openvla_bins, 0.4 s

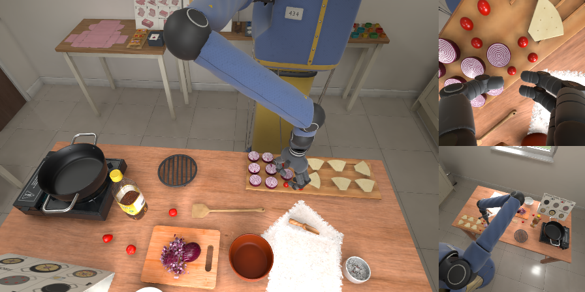R 284 136 1055, 2 65 76, 62 59 -52, 28, tips 0 -26 159, 15 25 160, -15 25 160. Base. Camera 970, -3 -64 -77

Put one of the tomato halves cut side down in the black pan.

125 131 131 129 136 137 47 128 128 128 128 128 128 128 128 128 128 128 128
